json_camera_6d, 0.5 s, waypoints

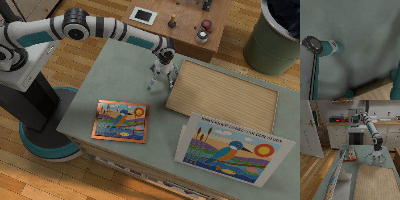R 67 -137 1286, -6 43 90, 93 34 -10, 126, tips 0 -34 147, 112 -36 129, 52 74 146, -54 71 147, -112 -36 129. Base. Camera 1113, 4 -43 -90
{"arm": {"position": [0.067, -0.137, 1.286], "rotation": [0.351, -0.837, 0.420, 0.935, 0.340, -0.104], "gripper": 0.126, "thumb": [0.000, -0.034, 0.147], "index": [0.112, -0.036, 0.129], "middle": [0.052, 0.074, 0.146], "ring": [-0.054, 0.071, 0.147], "little": [-0.112, -0.036, 0.129]}, "base": [0.000, 0.000, 0.000]}

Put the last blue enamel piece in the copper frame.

{"arm": {"position": [0.104, -0.123, 1.280], "rotation": [0.355, -0.837, 0.417, 0.934, 0.339, -0.113], "gripper": 0.126, "thumb": [0.000, -0.034, 0.146], "index": [0.112, -0.036, 0.130], "middle": [0.053, 0.070, 0.148], "ring": [-0.053, 0.073, 0.147], "little": [-0.112, -0.036, 0.129]}, "base": [0.000, 0.000, 0.000]}
